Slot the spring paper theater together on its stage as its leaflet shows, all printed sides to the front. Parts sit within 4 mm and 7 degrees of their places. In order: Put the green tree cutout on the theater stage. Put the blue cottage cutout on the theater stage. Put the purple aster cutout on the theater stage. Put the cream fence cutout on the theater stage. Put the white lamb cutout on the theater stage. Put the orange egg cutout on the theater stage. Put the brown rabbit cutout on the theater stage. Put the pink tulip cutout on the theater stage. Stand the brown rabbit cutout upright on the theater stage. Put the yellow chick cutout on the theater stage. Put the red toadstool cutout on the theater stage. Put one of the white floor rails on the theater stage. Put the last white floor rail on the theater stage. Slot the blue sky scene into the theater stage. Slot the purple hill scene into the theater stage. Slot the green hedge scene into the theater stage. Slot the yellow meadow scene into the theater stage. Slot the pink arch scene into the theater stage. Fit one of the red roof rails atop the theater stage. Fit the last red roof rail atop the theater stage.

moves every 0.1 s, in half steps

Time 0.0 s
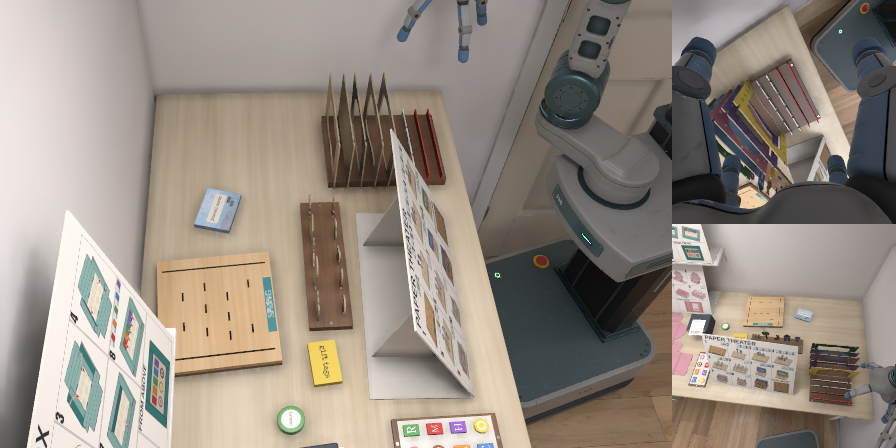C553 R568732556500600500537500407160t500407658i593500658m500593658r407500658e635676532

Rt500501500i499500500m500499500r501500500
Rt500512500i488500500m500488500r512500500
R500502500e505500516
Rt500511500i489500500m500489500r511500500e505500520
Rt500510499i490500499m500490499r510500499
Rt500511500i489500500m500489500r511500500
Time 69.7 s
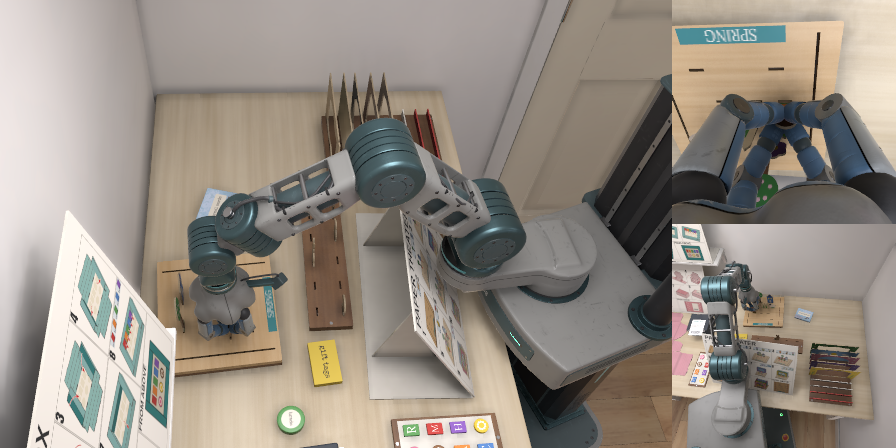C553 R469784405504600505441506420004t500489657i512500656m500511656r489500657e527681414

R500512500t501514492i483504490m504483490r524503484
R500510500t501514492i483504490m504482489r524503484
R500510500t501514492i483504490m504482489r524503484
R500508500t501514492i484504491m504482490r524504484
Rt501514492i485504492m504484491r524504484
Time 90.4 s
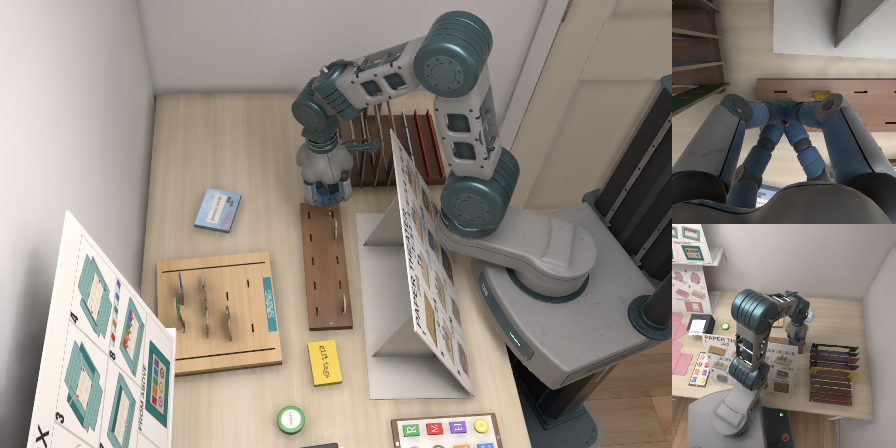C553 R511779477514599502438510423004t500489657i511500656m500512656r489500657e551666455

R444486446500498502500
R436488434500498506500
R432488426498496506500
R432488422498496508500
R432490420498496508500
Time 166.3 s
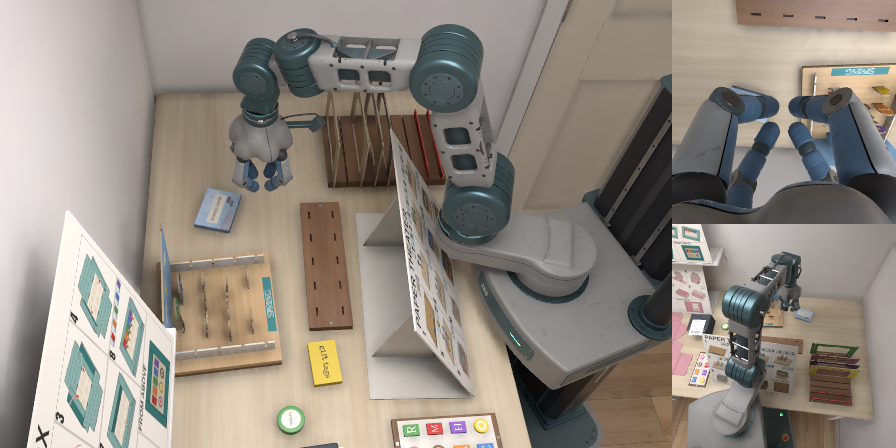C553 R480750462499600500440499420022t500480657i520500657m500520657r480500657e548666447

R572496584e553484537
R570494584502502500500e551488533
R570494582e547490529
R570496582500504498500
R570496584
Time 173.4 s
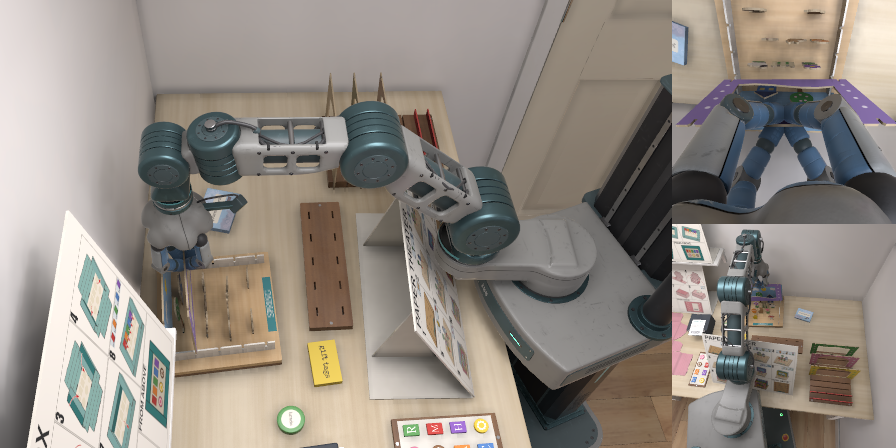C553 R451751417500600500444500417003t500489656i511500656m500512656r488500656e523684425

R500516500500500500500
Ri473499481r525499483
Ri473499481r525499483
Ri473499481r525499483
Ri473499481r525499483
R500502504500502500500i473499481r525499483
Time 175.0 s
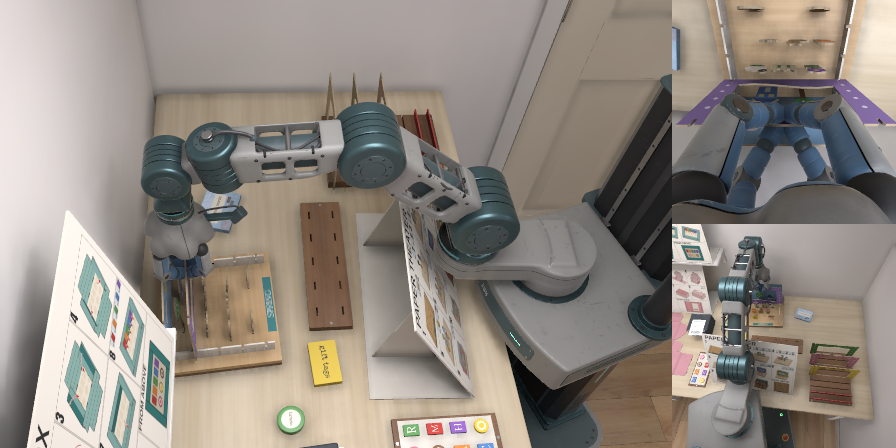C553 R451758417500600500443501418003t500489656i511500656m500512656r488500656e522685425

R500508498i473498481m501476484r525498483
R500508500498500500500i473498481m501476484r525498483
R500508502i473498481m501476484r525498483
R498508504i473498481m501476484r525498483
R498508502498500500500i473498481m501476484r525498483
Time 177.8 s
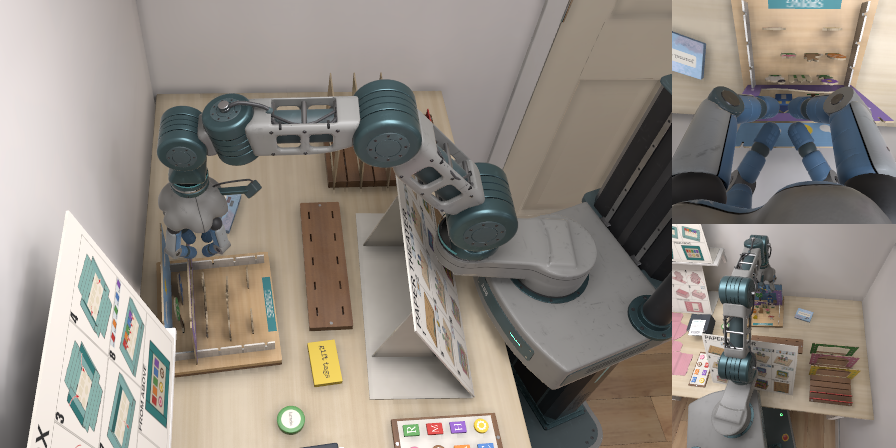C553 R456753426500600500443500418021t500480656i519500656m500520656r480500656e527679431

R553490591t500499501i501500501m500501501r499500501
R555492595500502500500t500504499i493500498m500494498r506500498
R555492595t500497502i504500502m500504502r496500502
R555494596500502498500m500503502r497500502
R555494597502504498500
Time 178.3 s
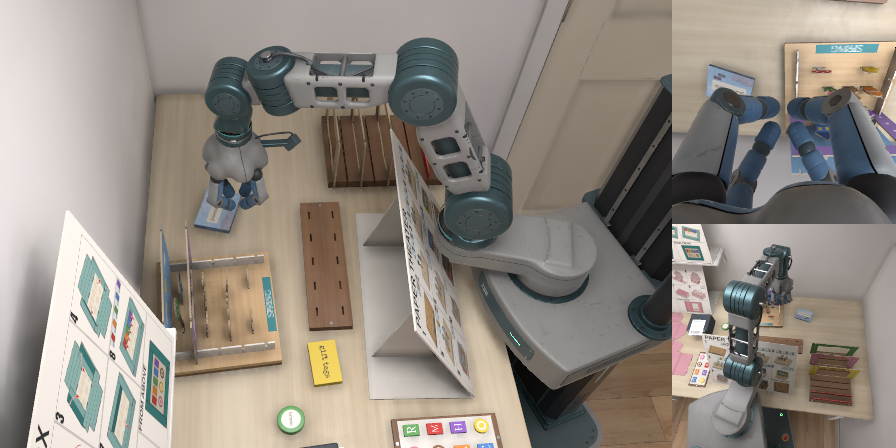C553 R471751454499600500441499419020t500480657i519500657m500519657r481500657e540669443

R557494596
R557494594500502500500
R555494596500504498500
R555494597
R555496595
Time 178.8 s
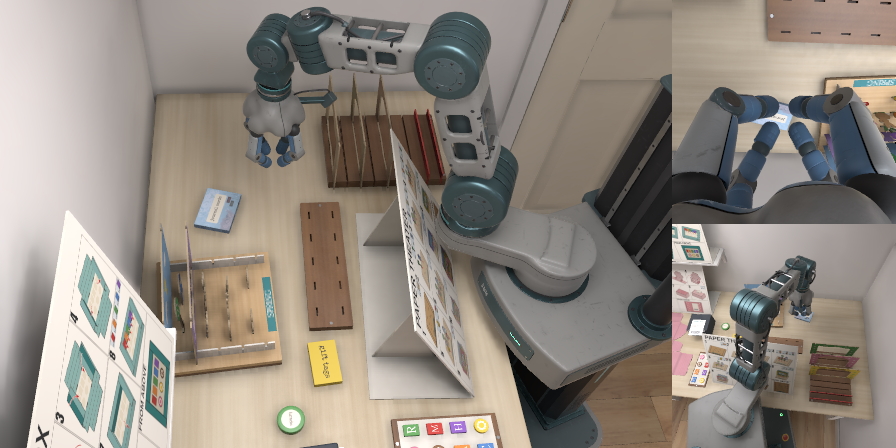C553 R486749479500600500439500421022t500480658i520500657m500520657r480500657e551666454

R557496594500502500500
R555494597500504500500
R555496597
R555496595
R555496595500502500500
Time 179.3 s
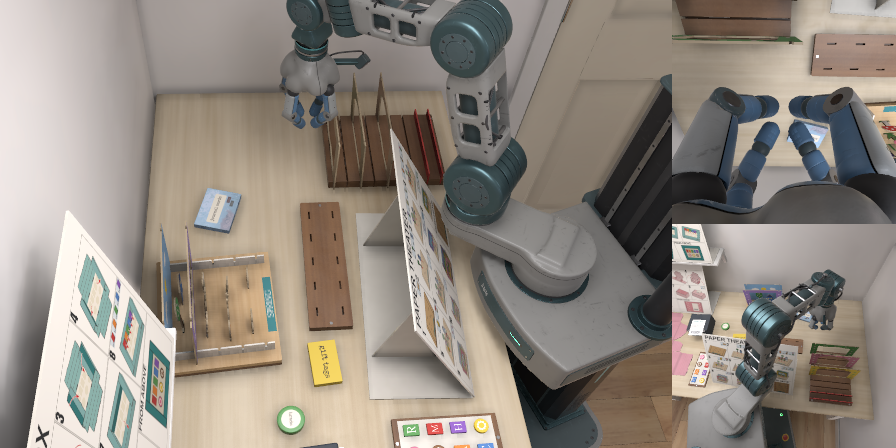C553 R500748502500600500438500422022t500480658i520500657m500520657r480500657e559665465

R553496593
R548500587
R542502573
R534504557
R521512537
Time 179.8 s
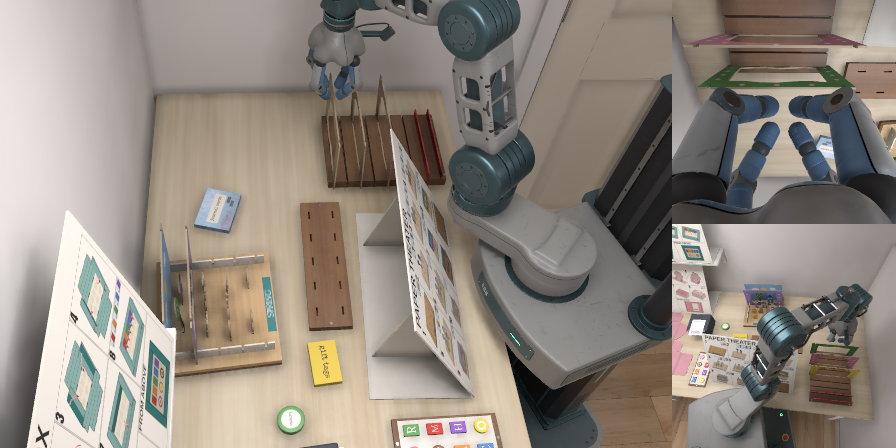C553 R512748524500600499437499422022t500480658i520500657m500520657r480500657e563666475

R511520520
R504516506
hold
hold
hold
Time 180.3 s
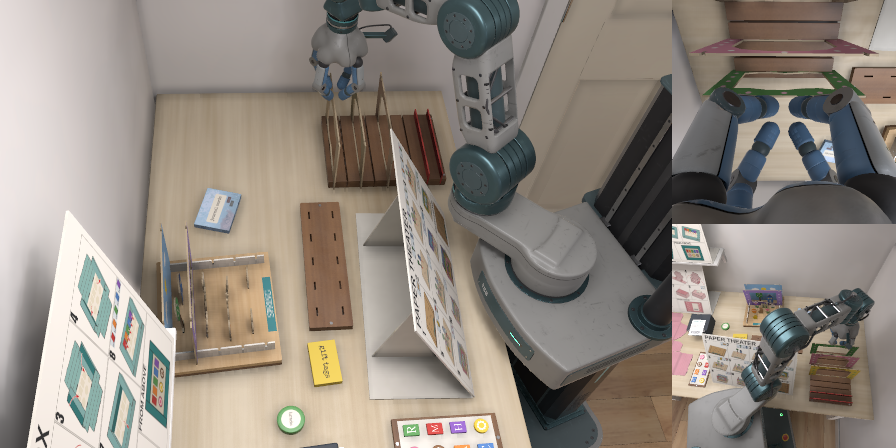C553 R513751526500600500437499422022t500480658i520500657m500520657r480500657e563666477

R500520500
R502538500502500498500
R504548500
R502546500
R502542500
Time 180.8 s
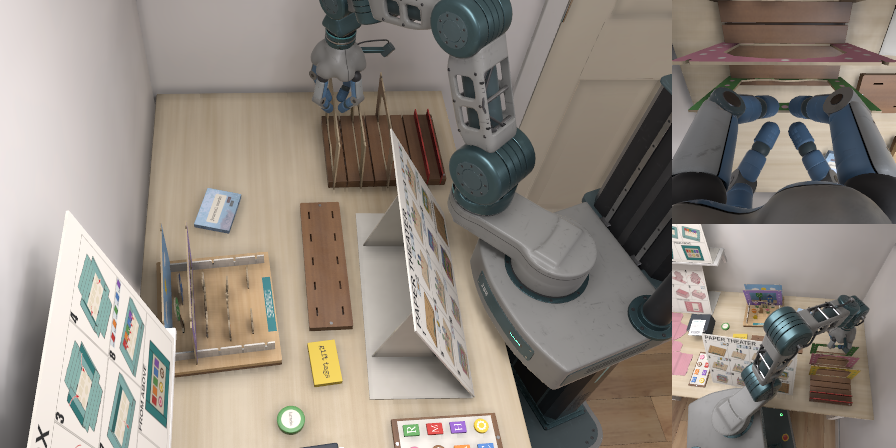C553 R514761526501600500437501422022t500480658i520500657m500520657r480500658e561667478

R502536500t500505500i496500500m500495500r505500500
R500524498
R500512500t500505500i496500500m500495500r505500500
R500504500t500506500i495500500m500495500r505500500
Rt500505500m500495500r505500500
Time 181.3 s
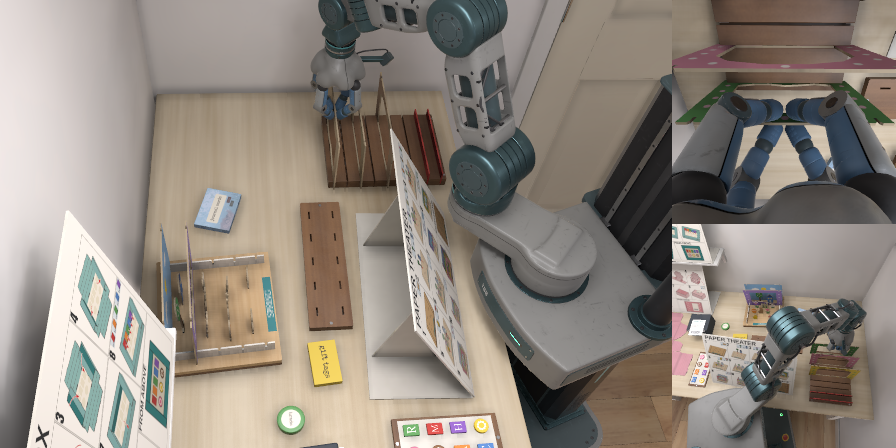C553 R514766526501600500437501422010t500486658i515500657m500515658r485500658e559668480

Rt500506500i495500500m500495500r505500500
Rt500500499i495500500m500500499r500500499
Rt500506497i494500497m500493496r507500496
Rt500513492i484500490m500481489r519500489
R500498500t500520489i475500483m500472482r529500482
R500484500t500520487i473500481m500471480r530500480
R498472498t500519488i474500482m500472481r528500481
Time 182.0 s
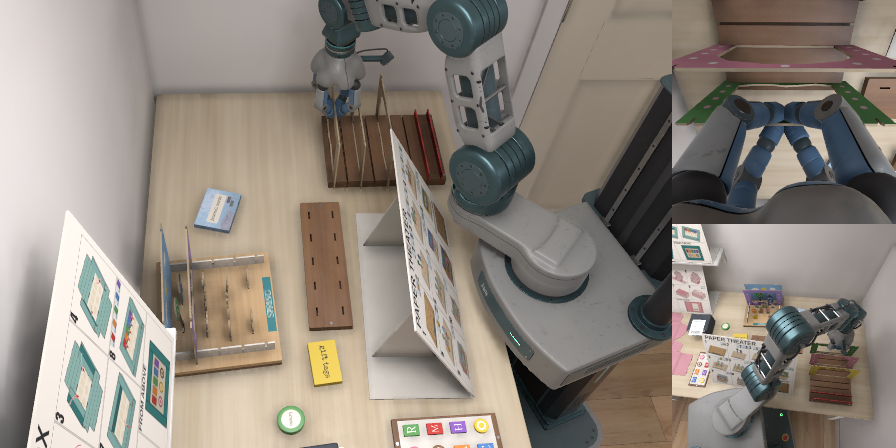C553 R514765526501600500437501422003t500489657i511500656m500511657r489500657e560668479

R494466486
R483466468
R468470447
R458474429
R452478415498498500500
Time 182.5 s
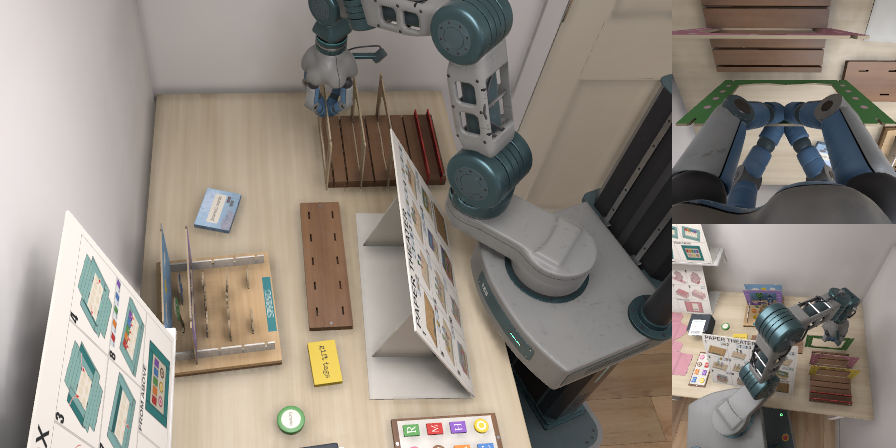C553 R509757518500600501437501422003t500489657i511500656m500511657r489500657e560666472

R449478409
R447478405500496500500
R447478405500496500500
R447478403500496500500
R447478405
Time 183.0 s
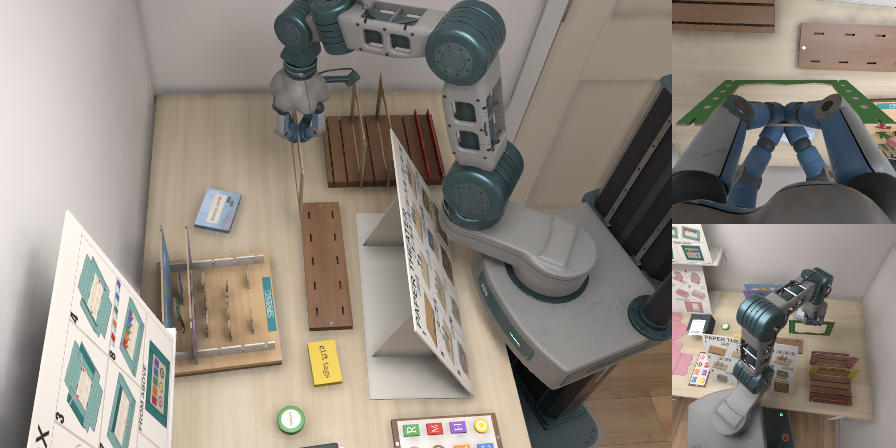C553 R495751493500600500439501421003t500489657i511500656m500511657r489500657e556665459

R447480403498496500500
R449480405498496500500
R449480405500496500500
R449482403500496500500
R449482403
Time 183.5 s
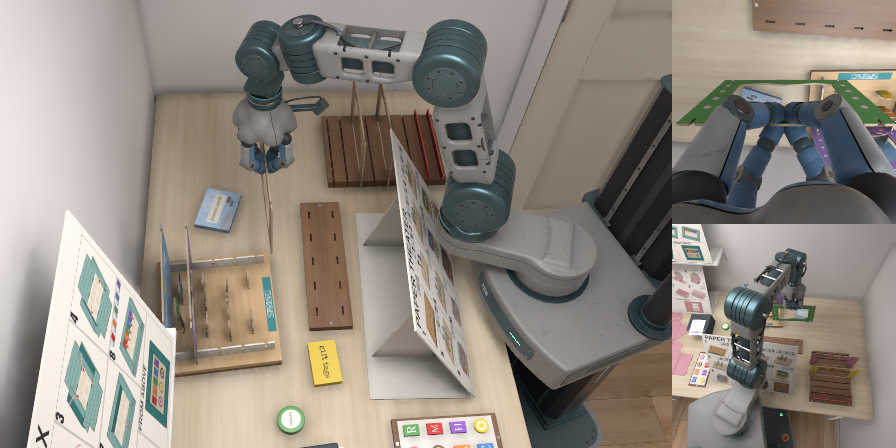C553 R480745465500600501442501418003t500489657i511500656m500511657r489500657e549666448

R449484403498496502500
R451486403
R451488401500496500500
R451494401
R453502401500498498500
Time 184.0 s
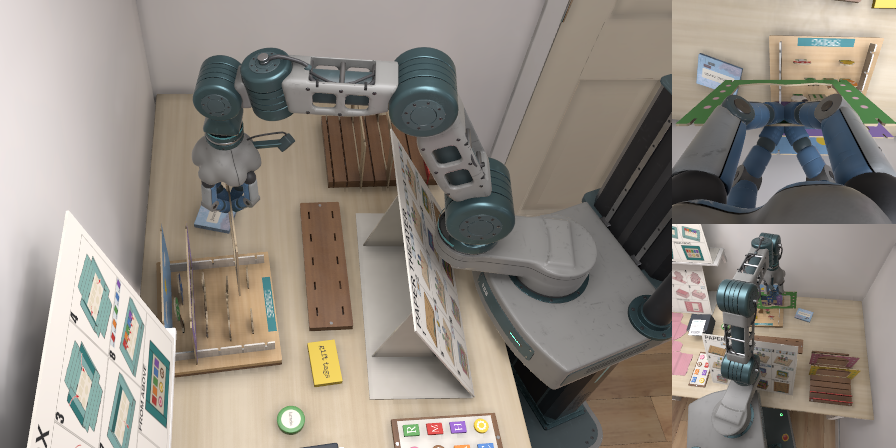C553 R467742439501600500444501417003t500489657i511500656m500511657r489500657e538670437

R463516407500498498500
R474528417500498498500
R486540436500500498500
R497546456
R501542478500500500500
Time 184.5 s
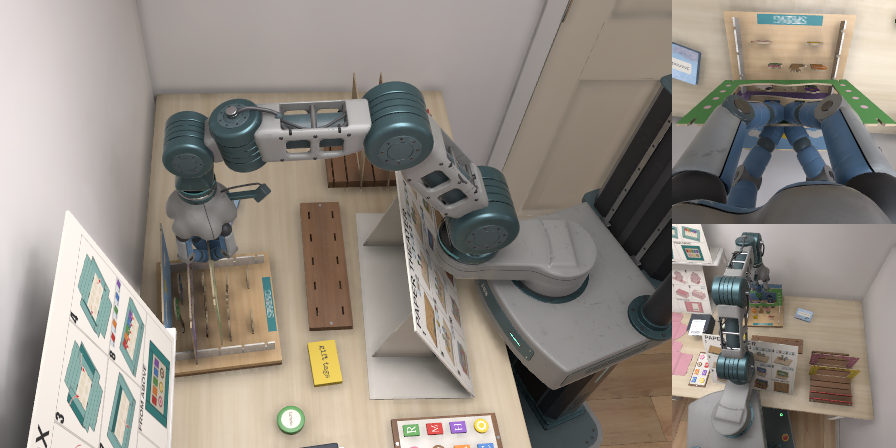C553 R461749420503600501445502417003t500489657i511500656m500511657r489500657e530676427

R500530492i474500482m499473482
R500516500
hold
hold
hold
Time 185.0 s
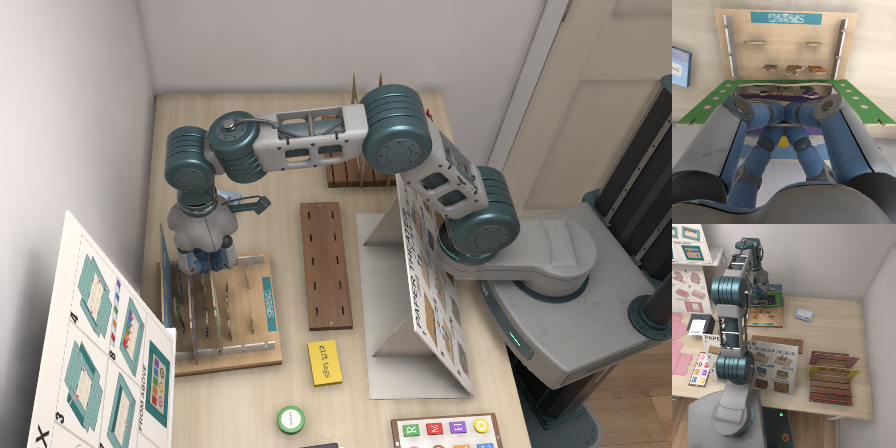C553 R461754419503600501445502417003t500489657i511500656m500511657r489500657e530677426

hold
R498502502500502500500
R496506502500506500500
R496508502
R498508500
R500506500
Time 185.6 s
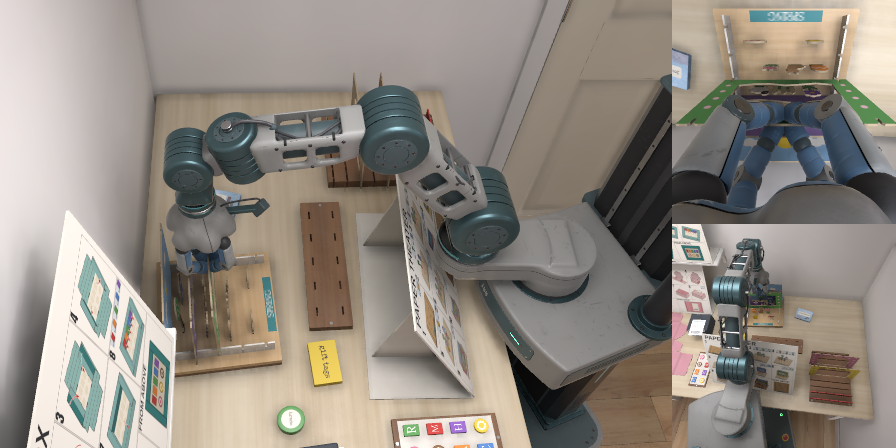C553 R460756419503600501443502418003t500489657i511500656m500511657r489500657e529677426

R500506500
R500508500
R500510500
R502510500t500518489i474499481m499473482
R500508500m499473482
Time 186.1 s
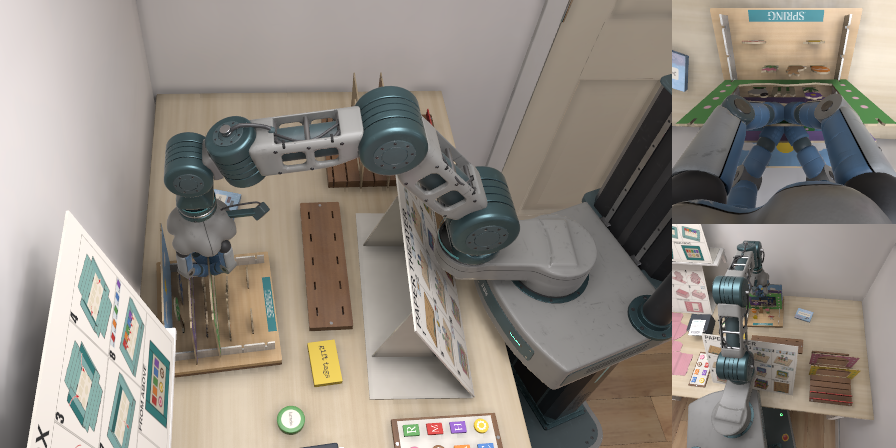C553 R460758419503600501443502418003t500489657i511500656m500511657r489500657e529678426

R500508500m499473482
R500508500m499473482
R502508500m499473482
R502506500500500502500m499473482
R502508500m499473482r528499481
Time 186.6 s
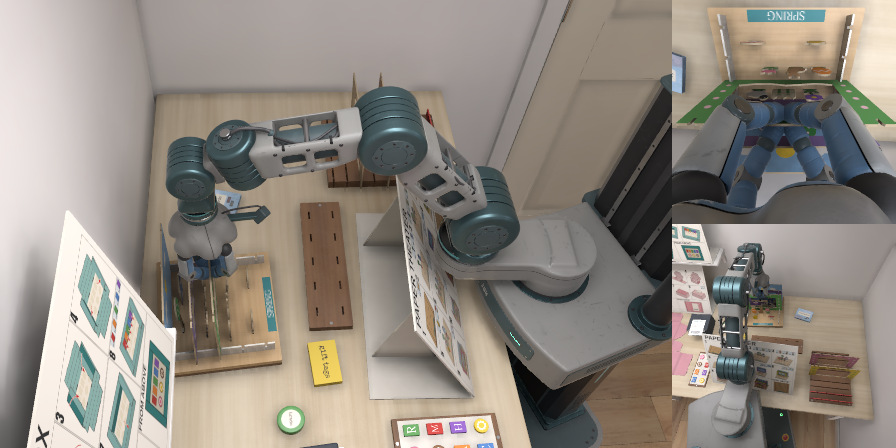C553 R461760419503600501443502418003t500489657i511500656m500511657r489500657e529678426

R504508500500500502500m499473482r528499481
R504510500500500502500m498473482r528499481
R502508500m498473482r528499481
Rm498473482r528499481
Rm498473482
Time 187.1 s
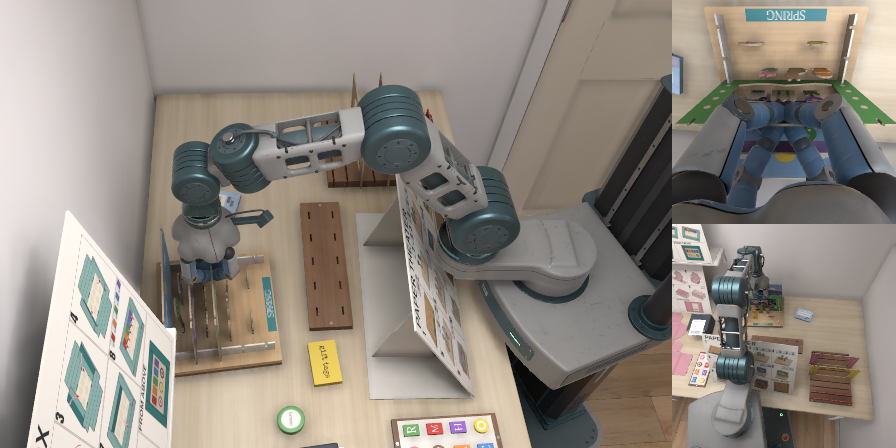C553 R461762419501600501443501418003t500489657i511500656m500511657r489500657e529677426

Rm498473482
Rm498473482
Rt500514492i480499487m499479487r522499486
R500498500t500505497i493500496m500493496r508500496
Rt500499500i501500500m500501500r499500500
R498498500t500497500i503500500m500503500r497500500
R500498500t500495500i505500500m500505500r495500500
Rt500488500i512500500m500511500r489500500
Rt500488500i513500500m500512500r488500500
Rt500493500i507500500m500507500r493500500
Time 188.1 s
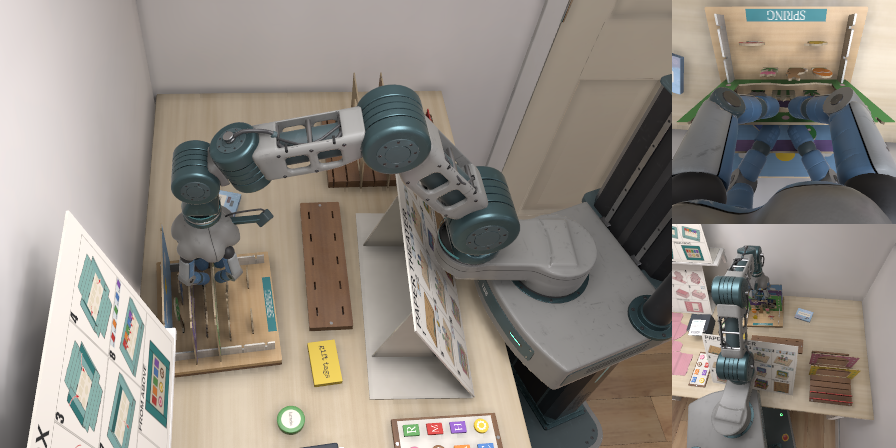C553 R461762419501600501443501418020t500480657i520500657m500519657r481500657e530677426

Rt500499500m500502500
R500496500r501500500
R500482500i499500501r501500500
R500466502
R506460510
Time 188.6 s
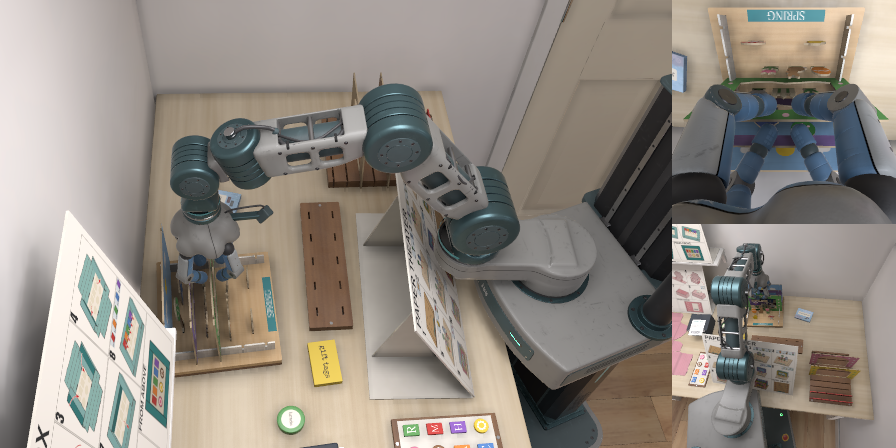C553 R461758419501600501443501418028t500476657i524500657m500524657r476500657e530676426

R515464522t500503500i496500500m500497500r503500500
R531476541t500505498i493500497m500493497r507500497
R544486559498500502500t500503500i497500500m500497500r503500500
R556490574498502502500t500505498i491500496m500492497r509500496
R562490584t500499501i501500501m500501501r499500501e557468550
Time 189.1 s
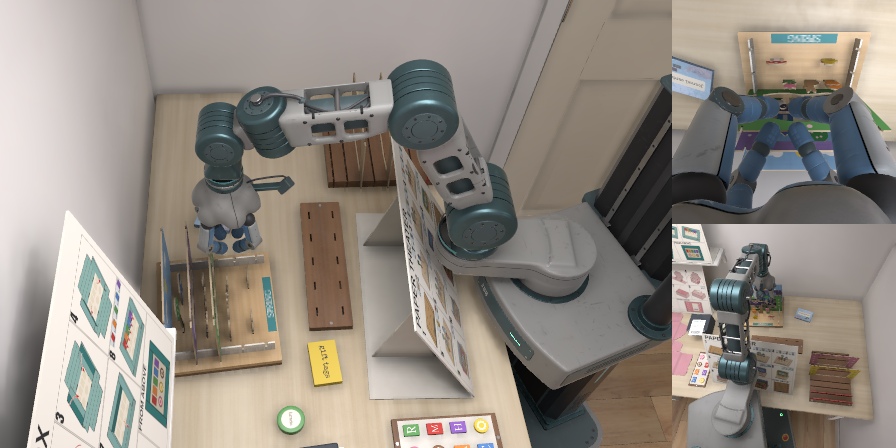C553 R469752429500600500443500418020t500480656i519500656m500519656r481500656e540669433

R564492588t500504499i493500498m500494498r506500498
R567494590500502498500t500498501i504500502m500504502r496500502
R566494588t500498501m500503502
R567494588500502500500
R567494590
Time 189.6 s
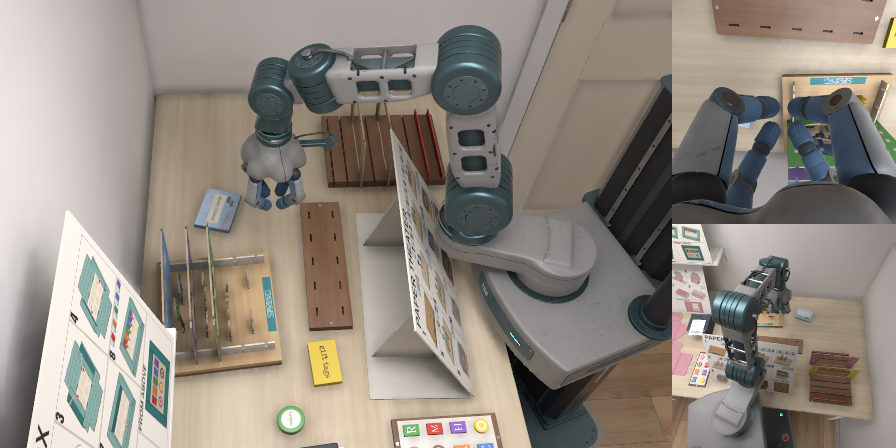C553 R488751455499600500441499419021t500480657i519500657m500520657r481500657e556663445

R567494590500504498500
R564496588
R565496588502502498500
R566496588502502498500
R566496588
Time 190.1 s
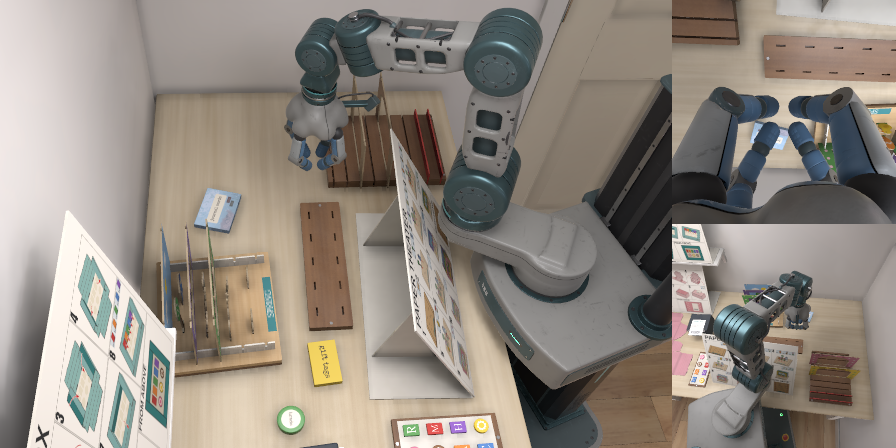C553 R506749479500600500439500420022t500479657i520500657m500520657r480500657e569661453

R564496588500502500500
R567494590500504500500
R566494588
R566496588
R564498588500502498500
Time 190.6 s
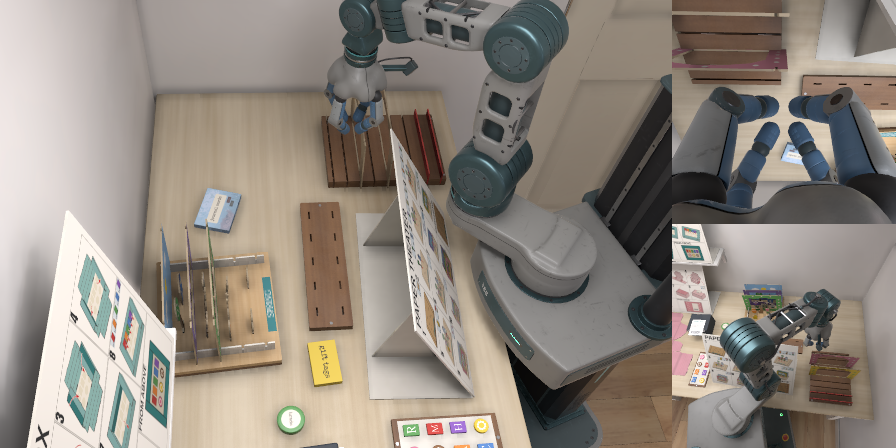C553 R523748502499600500438499421022t500479657i520500657m500520657r480500657e578661460

R564498588
R562498584
R560498580
R552500569
R540504555
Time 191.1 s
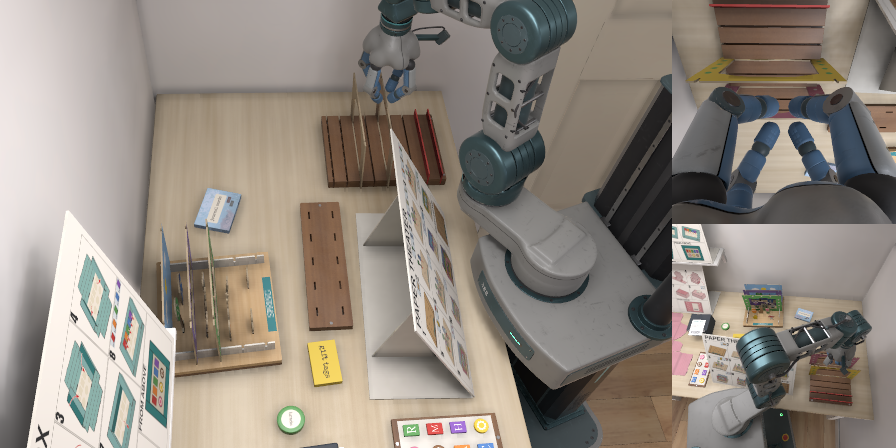C553 R539748524500600499437499422022t500479657i520500657m500520657r480500657e582661470

R525514535
R515520518
R506514506
hold
R500500500
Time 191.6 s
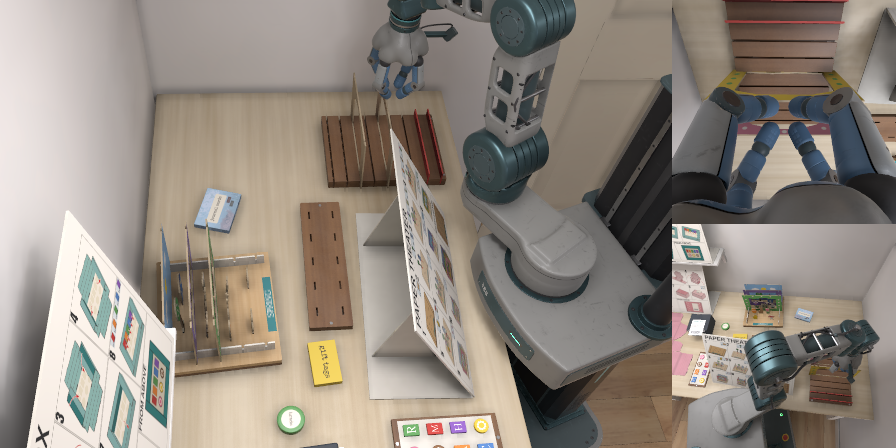C553 R543751529500600499437500422022t500479657i520500657m500520657r480500657e582661473

hold
R498504500
R498520498502502500500
R496538498
R496546498
R496546500
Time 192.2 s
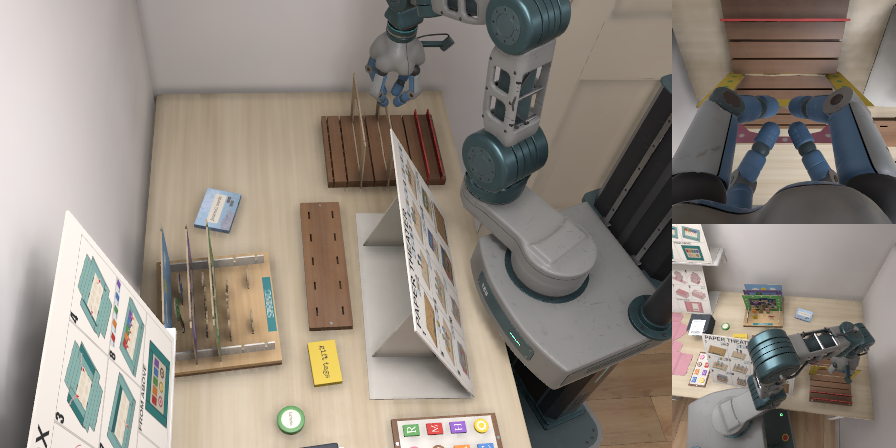C553 R543758529500600500437500423022t500479657i520500657m500520657r480500657e580662475

R496542500
R498536498t500505500i496500500m500495500r504500500
R500524500
R500512500t500505500i496500500m500495500
R500504500t500505500i495500500m500495500r504500500
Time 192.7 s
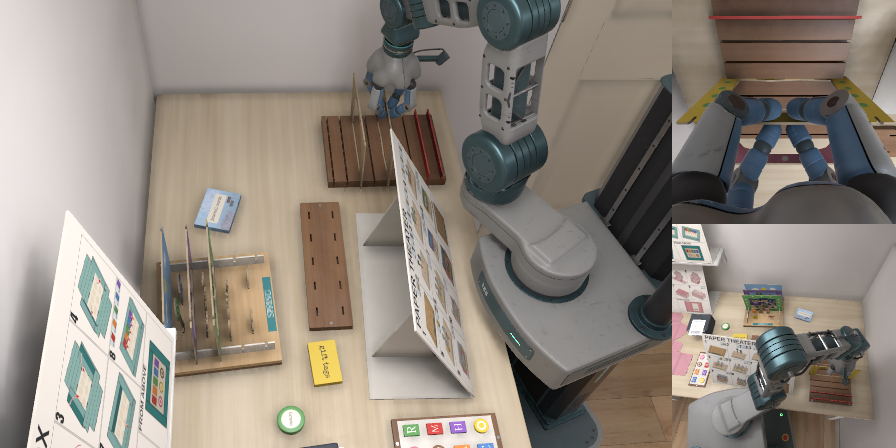C553 R542766529500600500437500423013t500484657i517500657m500516658r483500657e578663478

Rt500505500m500495500r504500500
Rt500501500i495500500m500495500r504500500
Rt500499499i501500500m500500499r504500500
Rt500506497i493500497m500492496r506500497
Rt500514493i483500490m500482489r516500491
R500498500t500520489i473500482m500472482r525500483
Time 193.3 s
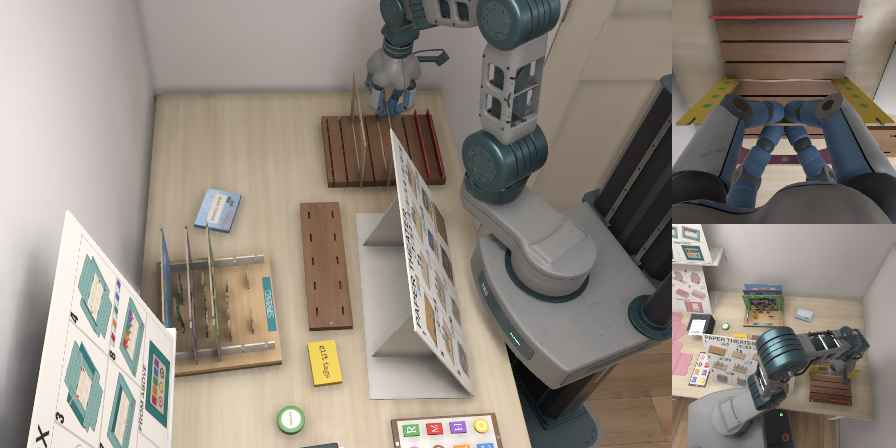C553 R542766529500600500437500423005t500488657i512500657m500512657r488500657e578663478

R500484500t500519489i472500481m500471481r526500482
R500466498m500472481
R500444496i474500482
R496426494
R488408488
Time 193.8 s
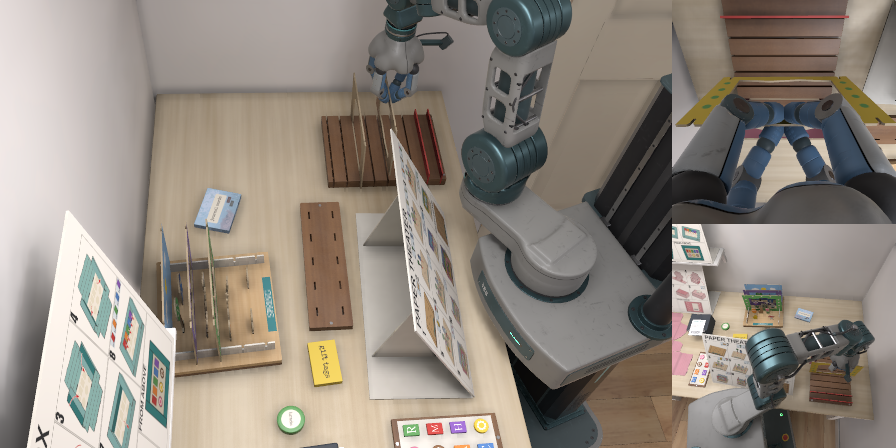C553 R541752528500600501437501423003t500489656i511500656m500511657r489500656e581662474

R479400479
R469400469
R461406459498498500500
R451420447
R442438436498498498500
